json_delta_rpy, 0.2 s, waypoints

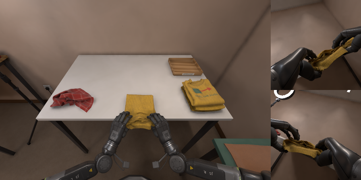R 424 -79 775, 78 45 -44, 45 8 89, 8, tips 17 49 118, 21 71 124, 4 72 125, -13 76 121, -28 72 109. L 424 33 771, 78 -45 -44, -46 8 -88, 49, tips 15 -21 124, 21 -78 126, 4 -92 125, -13 -91 122, -28 -74 109. Base. Head 0 42. Camera 108 0 1348, 70 0 -72, 0 -100 0

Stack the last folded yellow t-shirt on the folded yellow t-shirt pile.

{"right": {"position": {"x": 1.5, "y": 0.7, "z": 0.5}, "rotation": {"roll": -0.1, "pitch": 0.5, "yaw": 0.1}, "grip": 0.14, "thumb": {"thumb_x": -2.0, "thumb_y": -10.0, "thumb_z": 4.0}, "index": {"index_x": 0.0, "index_y": -1.0, "index_z": 0.0}, "middle": {"middle_x": 0.0, "middle_y": -5.0, "middle_z": -1.0}, "ring": {"ring_x": 0.0, "ring_y": -0.5, "ring_z": 0.2}, "little": {"little_x": 0.0, "little_y": -2.7, "little_z": 0.0}}, "left": {"position": {"x": 0.6, "y": -0.2, "z": 2.6}, "grip": 0.16, "thumb": {"thumb_x": 3.0, "thumb_y": -31.0, "thumb_z": -10.0}, "index": {"index_x": -1.0, "index_y": 14.0, "index_z": -3.0}, "middle": {"middle_x": 0.0, "middle_y": 11.0, "middle_z": -1.0}, "ring": {"ring_x": 0.0, "ring_y": 4.0, "ring_z": 0.0}, "little": {"little_x": 0.0, "little_y": -8.6, "little_z": 0.0}}, "base": {"forward": -0.1, "left": 0.0, "turn_left": 0.0}, "head": {"pan": -0.2, "tilt": 0.0}}
